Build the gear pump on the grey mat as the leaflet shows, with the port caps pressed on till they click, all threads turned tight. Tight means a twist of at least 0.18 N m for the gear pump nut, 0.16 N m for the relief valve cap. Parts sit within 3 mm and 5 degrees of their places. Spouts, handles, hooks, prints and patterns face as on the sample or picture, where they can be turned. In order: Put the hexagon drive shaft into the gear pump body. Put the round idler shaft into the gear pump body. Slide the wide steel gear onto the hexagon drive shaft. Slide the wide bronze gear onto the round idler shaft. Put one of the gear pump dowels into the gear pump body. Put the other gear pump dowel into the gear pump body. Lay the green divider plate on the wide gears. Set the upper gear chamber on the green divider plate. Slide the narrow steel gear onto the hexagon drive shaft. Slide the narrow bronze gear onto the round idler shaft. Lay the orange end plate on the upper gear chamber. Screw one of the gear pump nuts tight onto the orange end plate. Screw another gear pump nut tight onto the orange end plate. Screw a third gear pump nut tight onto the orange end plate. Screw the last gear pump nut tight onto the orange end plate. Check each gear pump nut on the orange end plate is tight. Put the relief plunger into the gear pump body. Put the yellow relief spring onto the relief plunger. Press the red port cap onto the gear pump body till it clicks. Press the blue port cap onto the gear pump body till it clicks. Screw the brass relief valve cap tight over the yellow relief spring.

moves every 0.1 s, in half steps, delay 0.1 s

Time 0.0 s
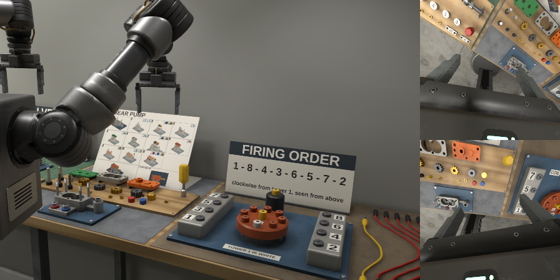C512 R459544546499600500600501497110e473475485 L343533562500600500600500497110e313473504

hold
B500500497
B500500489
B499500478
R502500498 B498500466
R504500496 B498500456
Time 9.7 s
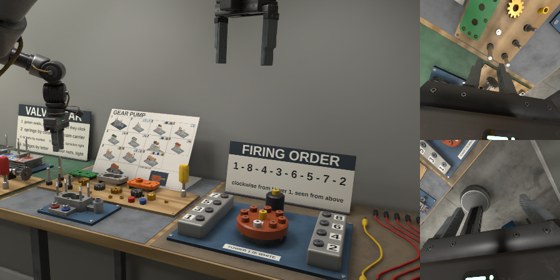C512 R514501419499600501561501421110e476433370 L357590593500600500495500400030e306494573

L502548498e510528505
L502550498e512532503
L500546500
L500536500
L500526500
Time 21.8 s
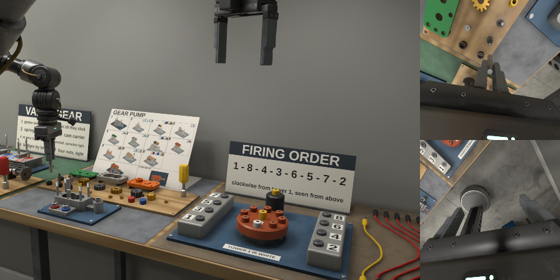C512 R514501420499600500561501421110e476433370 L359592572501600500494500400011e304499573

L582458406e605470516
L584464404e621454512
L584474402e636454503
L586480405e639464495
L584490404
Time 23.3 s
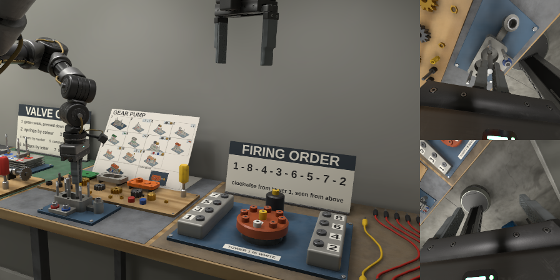C512 R514501420499600500561501421110e476433370 L397600528500600500494500400011e364502570

Le496516500
hold
hold
hold
hold
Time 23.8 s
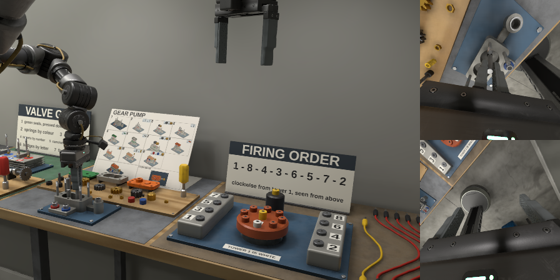C512 R514501420499600501561501421110e476433370 L397604528500600500494500400011e363506570

hold
L502502500
L502508500
L500512500
L500512500
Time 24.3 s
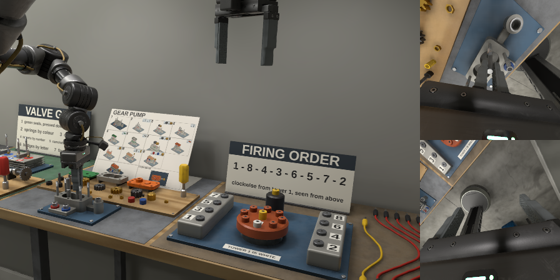C512 R514501419499600501561501421110e476433370 L398604528500600500494500400011e364507570

L500512500
L502512500
L500514500
L500512500
hold
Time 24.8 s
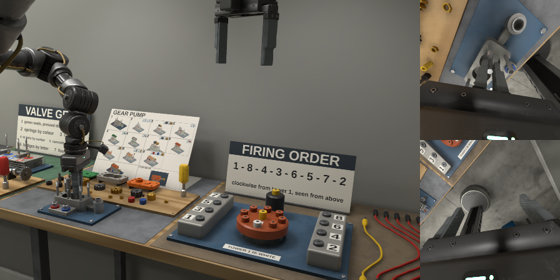C512 R514501419499600501561501421110e476433370 L397608528500600500494500400011e364509570

hold
L500500500
L500498500
L502496500
L502494500
L500494500
hold
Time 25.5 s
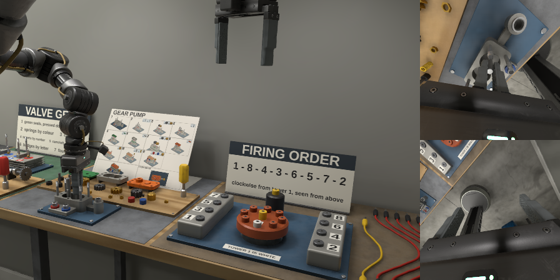C512 R514501420499600500561501421110e476433370 L397607528500600499494499400011e364509570

hold
hold
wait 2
L502502500
L502506500
L502508500
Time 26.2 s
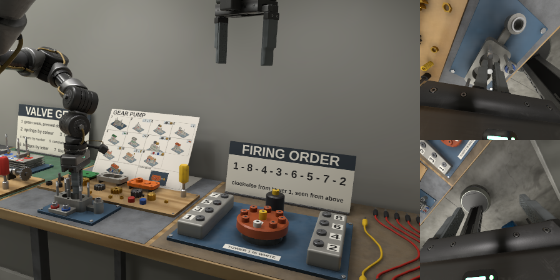C512 R514501419499600501561501421110e476433370 L397607528500600500494500400011e363509570

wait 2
L500500500
L500498500
L500496500
L500494500
hold
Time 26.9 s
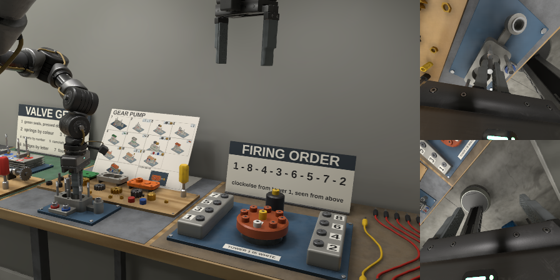C512 R514501420499600501561501421110e476433370 L397608528500600500494500400011e363509570

hold
hold
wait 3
L502502500
L502506500
L502508500
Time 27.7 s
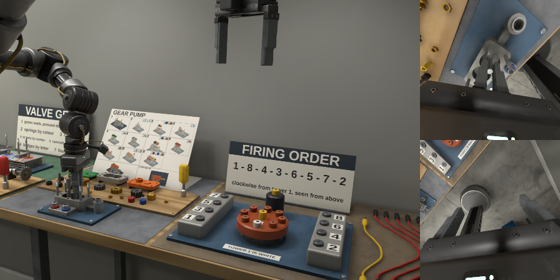C512 R514501419499600501561501421110e476433370 L397607528500600500494500400011e363509570

hold
hold
L500500500
L500498500
L500496500
L500494500
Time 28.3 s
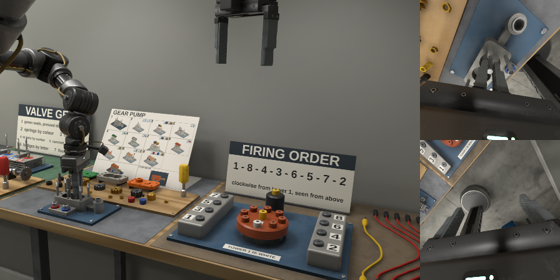C512 R514501420499600501561501421110e476433370 L397608528500600500494500400011e364510570

L500494500
hold
hold
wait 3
L502502500
L502506500
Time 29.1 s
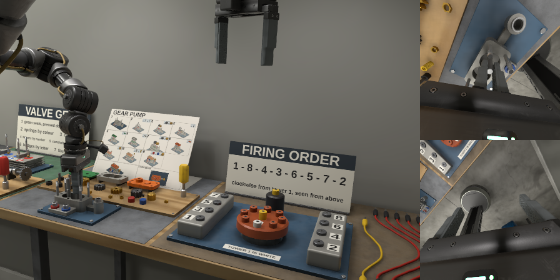C512 R514501419499600501561501421110e476433370 L397607528500600500494500400011e363509570

L500508500
hold
hold
L500502500500500500510
hold
hold
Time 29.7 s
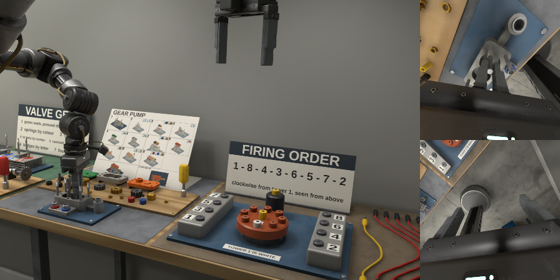C512 R514501419499600501561501421110e476433370 L397608528500600500494500400011e363510570

L500502500
L500498500
L500486500
L500468500
L504448502
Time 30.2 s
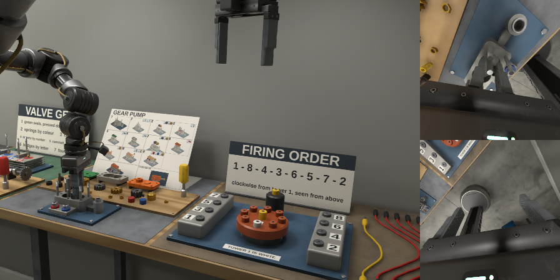C512 R514501419499600501561501421110e476433370 L398607528500600500494500400021e364510570

L511438507500500500528
L530442520500504500500
L551456534500506500500e512458495
L574478550500508500500e523472492
L591496561500510500500e537486483
